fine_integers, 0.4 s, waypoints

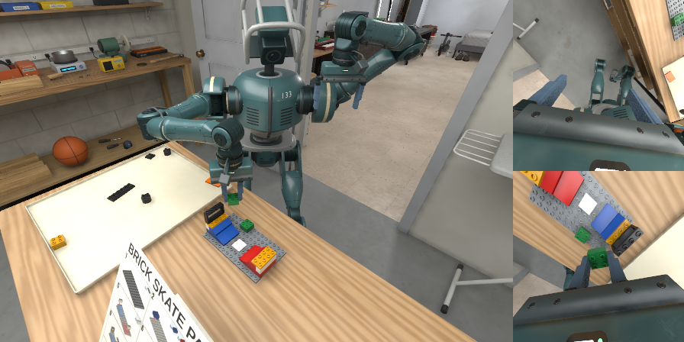R 490 -120 123, -2 -1 -100, 16 -99 1, 31. L 296 192 321, 0 0 -100, 0 -100 0, 110. Base. Camera 1036 -52 626, -80 0 -60, 0 100 0
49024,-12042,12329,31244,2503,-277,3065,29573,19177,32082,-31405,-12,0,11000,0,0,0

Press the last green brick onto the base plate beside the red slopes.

54114,-4861,7312,29598,10394,-135,136,29565,19177,32079,-31414,-14,12,11000,18,7,3
